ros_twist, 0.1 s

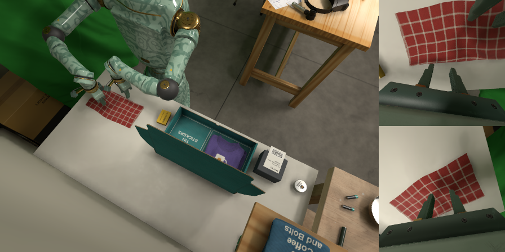R 489 -67 849, -1 1 -100, -32 -95 0, 37. L 393 20 850, 7 1 -100, -32 -95 -4, 39. Base. Camera 792 599 1864, -36 -17 -92, -46 89 2

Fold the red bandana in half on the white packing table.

right_twist: {linear: {x: 0.091, y: 0.095, z: -0.017}, angular: {x: -0.06, y: 0.03, z: 0.65}}
right_gripper: {position: 0.039}
left_twist: {linear: {x: 0.019, y: -0.074, z: -0.001}, angular: {x: -0.06, y: 0.05, z: 0.63}}
left_gripper: {position: 0.039}
cmd_vel: {linear: {x: 0.000, y: 0.000}, angular: {z: 0.00}}
